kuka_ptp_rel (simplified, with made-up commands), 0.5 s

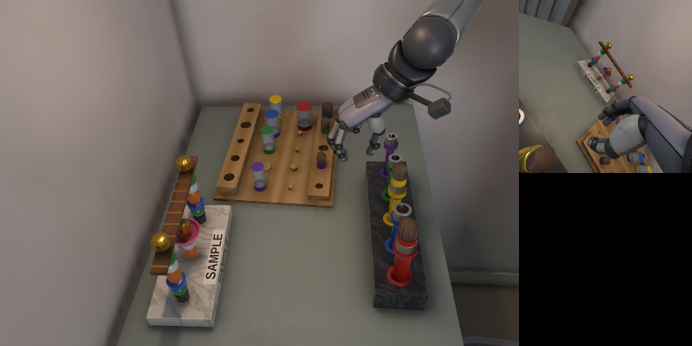R joints 131 52 57 124 -102 -57 62, 472 -93 186, -2 0 -100, 98 22 -2, 30, tips 13 19 104, 20 61 105, 5 61 105, -8 34 56. Torso joints 731. Base. Camera 475 486 687, 21 -70 -68, -98 -19 -10

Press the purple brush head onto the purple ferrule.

PTP_REL {A1 -7.23, A2 6.10, A3 -5.49, A4 -11.30, A5 -6.96, A6 7.66, A7 -5.17}
GRIP(30.2)
SET_torso({t1 1.1})
